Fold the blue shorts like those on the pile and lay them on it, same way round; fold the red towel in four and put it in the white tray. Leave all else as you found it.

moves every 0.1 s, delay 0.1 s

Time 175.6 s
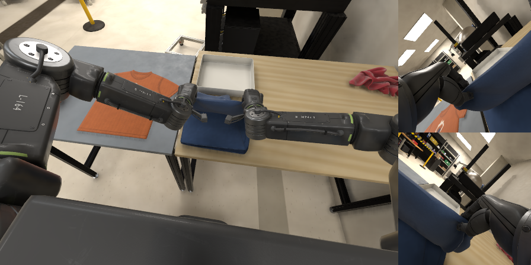C559 R545618356507586550512450586002t512528604i518542605m503542607r489539603l477540592e605565285 L497618363509586549485550415003t514475604i518460605m503460607r490461603l477428592e426551314 E508558

R495515477 L496515476e490524493
R496514477 L496515477e491525492
R497515477 L497516477e491527491
R497517478 L497516478e491527490
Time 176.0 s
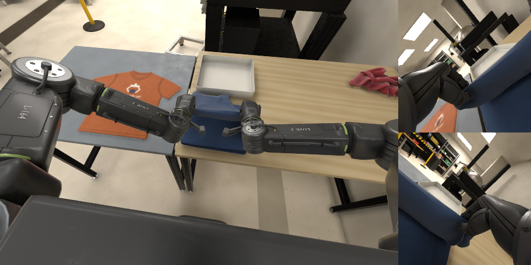C559 R544624349507586550512450586002t512528604i518542605m503542607r489539603l477540592e605569284 L495624355508587549485549414003t514475604i518460605m503460607r490461603l477428592e422560312 E508558

R497518479e501521490 L496517478e491529488
R496519479e502530482 L497518479e492529487
R497520480e502533478 L497520480e493529486
R498520480499500500500e501531478 L497520481e494528485
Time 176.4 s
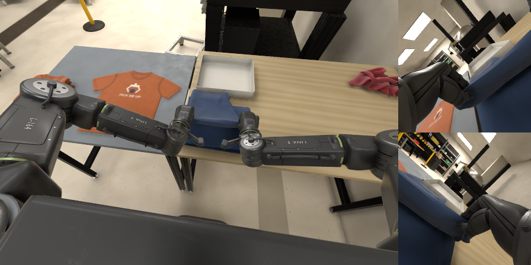C559 R543631341507587549512450586002t512528604i518542605m503542607r489539603l477540592e605578279 L495631347508587549485549414003t514476604i518460605m503460607r490461603l477428592e419572307 E508558

R498521482e500527480 L497521482e494527485
R498521484499500500500e499525481 L497521484499500500500e495526484
R498521486498500500500e498523482 L498521486498500500500e495525484
R499520488498500501500e498520483 L498520488e496522485
